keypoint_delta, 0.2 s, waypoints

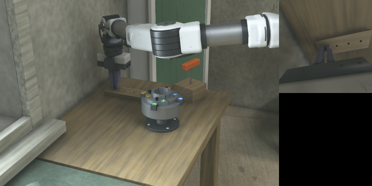R -106 654 1463, 0 100 0, 92 0 -40, 9. Base. Camera 687, -1 43 90, 100 3 0

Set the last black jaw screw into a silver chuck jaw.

R504474495506500496490500502 B500499500
